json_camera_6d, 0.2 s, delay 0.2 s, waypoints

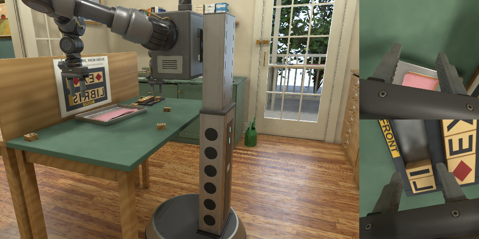R -160 -178 1801, 1 96 28, -93 -9 36, 49. L -449 -112 1125, 1 96 28, -91 -11 40, 51. Base. Camera 384, -1 -96 -28
{"right": {"position": [-0.160, -0.178, 1.801], "rotation": [-0.372, 0.262, -0.891, -0.928, -0.093, 0.360], "gripper": 0.049}, "left": {"position": [-0.449, -0.112, 1.125], "rotation": [-0.411, 0.259, -0.874, -0.911, -0.106, 0.398], "gripper": 0.051}, "base": [0.000, 0.000, 0.000]}

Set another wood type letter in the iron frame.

{"right": {"position": [-0.201, -0.177, 1.746], "rotation": [-0.373, 0.270, -0.888, -0.928, -0.095, 0.360], "gripper": 0.052}, "left": {"position": [-0.449, -0.112, 1.125], "rotation": [-0.412, 0.259, -0.874, -0.911, -0.106, 0.398], "gripper": 0.051}, "base": [0.000, 0.000, 0.000]}
